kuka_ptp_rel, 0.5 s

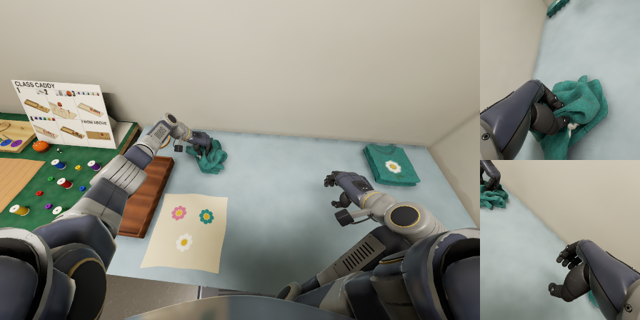R joints 74 -14 -27 138 31 -94 -44, 335 -286 223, 18 1 -98, 98 8 18, 44, tips 15 17 124, 21 76 125, 4 76 125, -13 76 122, -28 78 109. L joints 17 60 -60 19 92 -65 -90, 622 169 47, 0 0 -100, -26 97 0, 5, tips 15 -30 125, 21 -50 126, 4 -51 126, -13 -49 122, -28 -49 109. Torso joints 683. Base. Head 0 55. Camera 106 0 733, 57 0 -82, 0 -100 0

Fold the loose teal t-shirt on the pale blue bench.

R: PTP_REL {A1 0.03, A2 -0.01, A3 0.04, A4 0.00, A5 0.05, A6 -0.02, A7 -0.04}
L: PTP_REL {A1 5.84, A2 -1.02, A3 -0.65, A4 11.12, A5 -2.27, A6 -0.92, A7 7.67}
L: GRIP(0.0)
L: SET_thumb({thumb_x 0.1, thumb_y -1.3, thumb_z 0.1})
L: SET_index({index_x -0.7, index_y 0.9, index_z -0.9})
